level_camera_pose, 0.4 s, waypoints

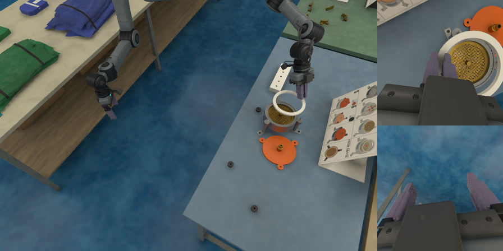R -453 1011 766, 11 99 -8, -11 9 99, 94. L 478 870 708, 22 88 -42, -89 0 -45, 11. Base. Camera 1041, -4 84 54, 100 5 0
R387753441511599492489509599094 L620717427522588458411500455011 B500500500

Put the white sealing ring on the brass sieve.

L615730423520588458410500457000
